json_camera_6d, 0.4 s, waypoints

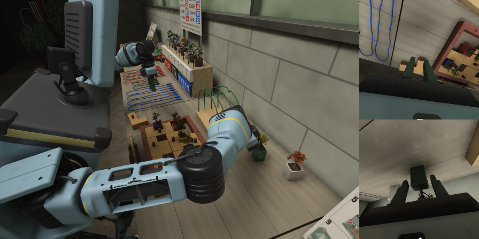R 311 123 754, 59 64 50, -10 -55 83, 56. L -147 -171 1008, 9 83 55, 42 47 -78, 23. Base. Camera 601, -8 -83 -56
{"right": {"position": [0.311, 0.123, 0.754], "rotation": [-0.802, 0.537, 0.263, -0.100, -0.554, 0.826], "gripper": 0.056}, "left": {"position": [-0.147, -0.171, 1.008], "rotation": [0.903, -0.296, 0.310, 0.420, 0.466, -0.779], "gripper": 0.023}, "base": [0.000, 0.000, 0.000]}

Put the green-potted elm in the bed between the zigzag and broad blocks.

{"right": {"position": [0.311, 0.122, 0.753], "rotation": [-0.802, 0.537, 0.263, -0.094, -0.548, 0.831], "gripper": 0.032}, "left": {"position": [-0.147, -0.172, 1.008], "rotation": [0.903, -0.296, 0.310, 0.420, 0.466, -0.779], "gripper": 0.023}, "base": [0.000, 0.000, 0.000]}
